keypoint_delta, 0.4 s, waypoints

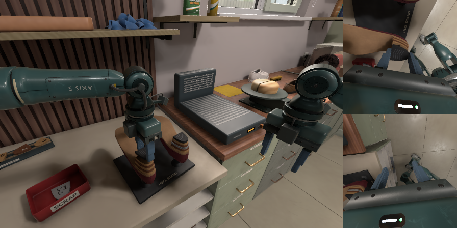R 285 305 296, -1 100 -1, 61 0 -79, 65. L -76 319 334, 0 100 0, 62 0 -78, 45. Base. Head 0 30. Camera 1316, 0 50 87, 100 0 0

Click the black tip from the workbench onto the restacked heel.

R500500500502501500501500500 L499503500495500506505500493
